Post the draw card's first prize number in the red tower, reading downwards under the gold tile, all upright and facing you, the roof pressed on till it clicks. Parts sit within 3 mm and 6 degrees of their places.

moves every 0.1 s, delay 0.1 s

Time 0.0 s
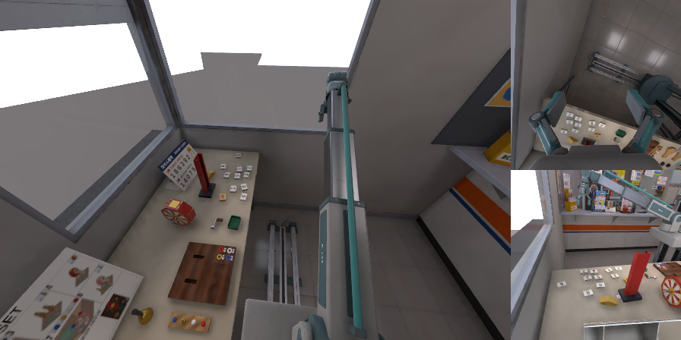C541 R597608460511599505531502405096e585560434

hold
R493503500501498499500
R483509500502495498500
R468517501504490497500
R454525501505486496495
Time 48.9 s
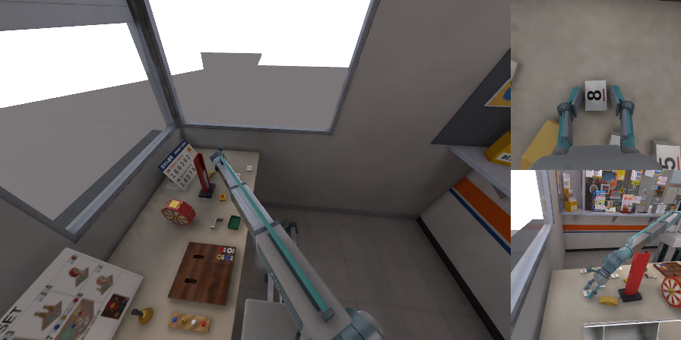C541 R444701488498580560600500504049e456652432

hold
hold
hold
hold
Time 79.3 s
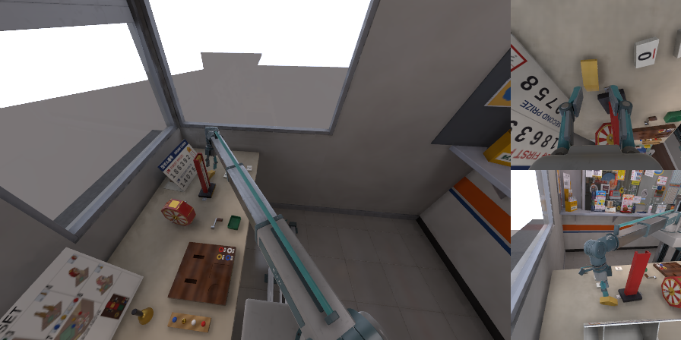C541 R429685471487596474590500456045e446630463

R490498492
R486499489500498500500
R485501488500498500500
R489502491
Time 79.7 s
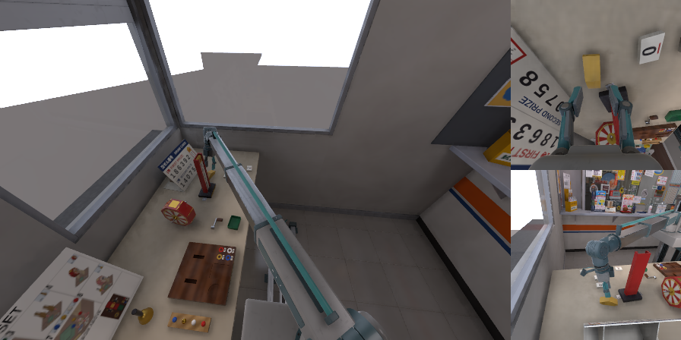C541 R426685468487596473590500457045e444630461

hold
hold
hold
hold
R499509499
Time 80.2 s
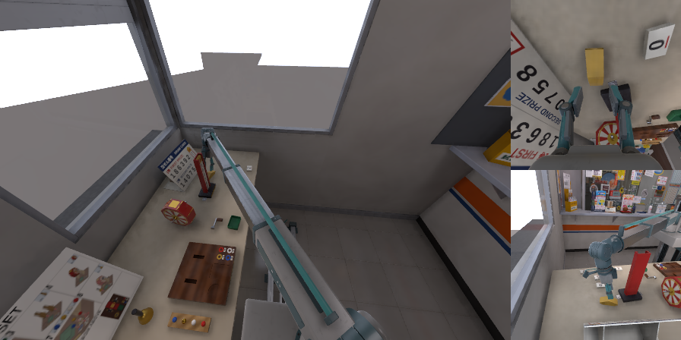C541 R424686467488596473591500458045e442630459

R498519499500499500500
R498526499
R499528499
R500526500
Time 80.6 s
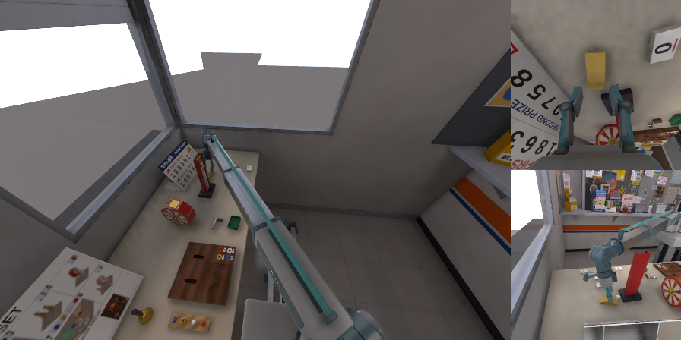C541 R423691466488596473591500459045e441634459

R500525500
R500522500
R500518500
R500511500
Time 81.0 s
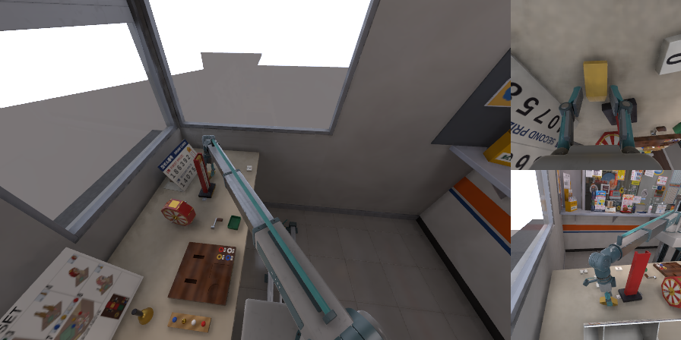C541 R423698466488596473591500459045e441641459

hold
R500503500
R500501500500500500474
hold
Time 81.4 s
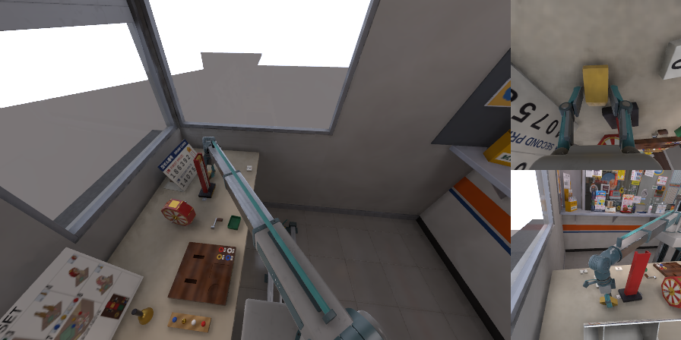C541 R423700466488596473591500459045e441644459

hold
hold
hold
hold
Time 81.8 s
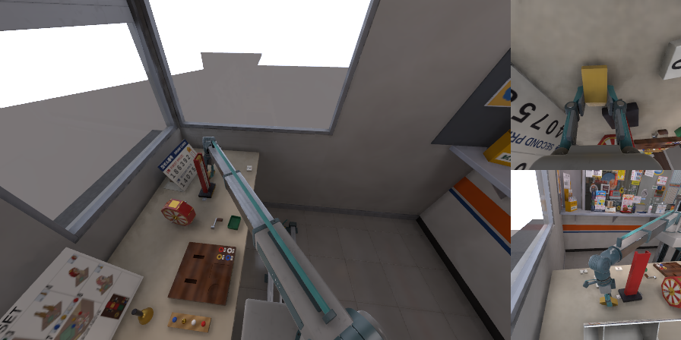C541 R423700466488596473591500459032e441644459

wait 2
R500487500
R500473500500503500500
R500458500500514500500
R499450500500527500500
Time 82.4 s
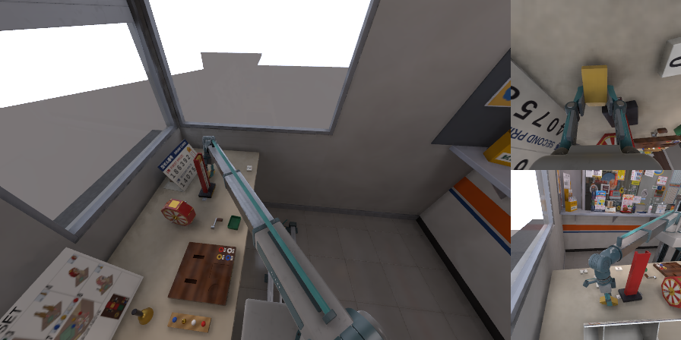C541 R423698466488596473591500459032e441641459

R499448500500538500500
R499449500500545500500
R500449500500548500500
R500450500500549500500
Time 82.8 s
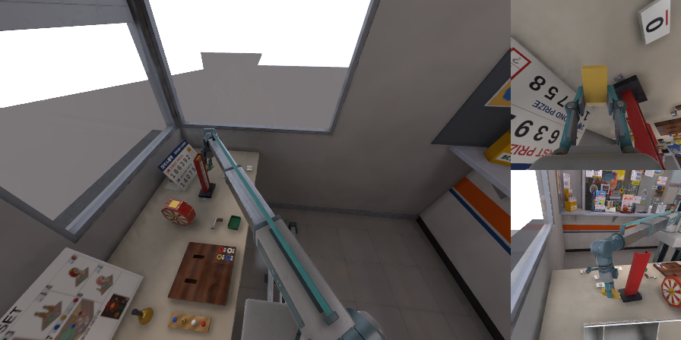C541 R423683466480596479573500432032e445628456

R500450499500549500500
R500450499500550500500
R500450498500550501500
R500450497500550501500
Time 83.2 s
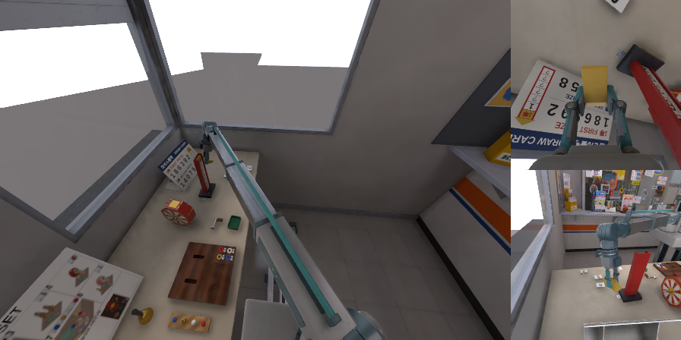C541 R423668466473596491530500405032e449614449

R501451496500550501500
R502451494500550500500
R502451493500550500500
R502451491500549500500
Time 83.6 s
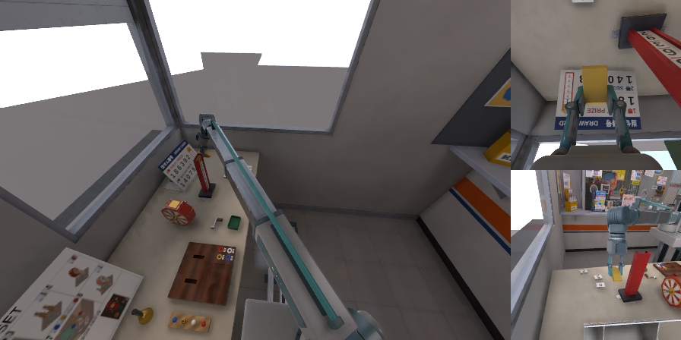C541 R423652465471596506478500403032e450601439

R502452488500549500500
R503454484500550500500
R505456480500550500500
R505459475500550500500
